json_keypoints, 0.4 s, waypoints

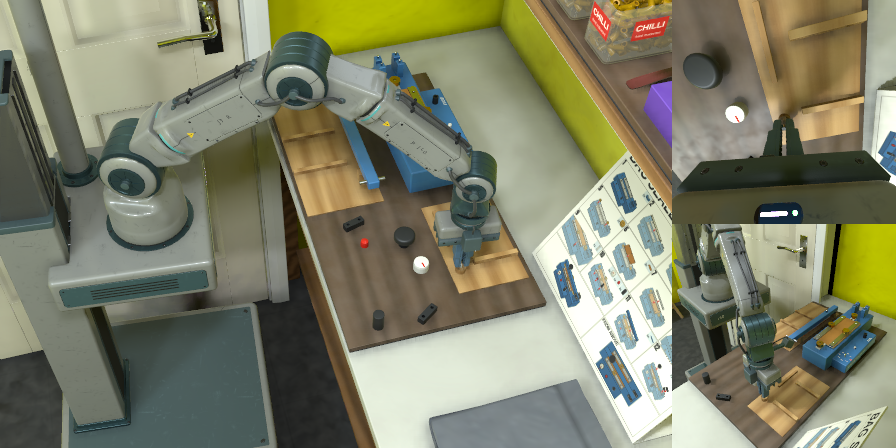R 627 -183 52, 0 0 -100, 100 -4 0, 5. Camera 217 -1179 1383, 11 64 -76, 98 -17 0
{"arm": {"points": [626.7, -183.6, 172.2, 614.0, -182.8, 52.2, 639.3, -183.7, 52.1]}}

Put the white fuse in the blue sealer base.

{"arm": {"points": [627.4, -180.4, 189.0, 617.2, -179.8, 69.0, 637.4, -180.6, 69.0]}}
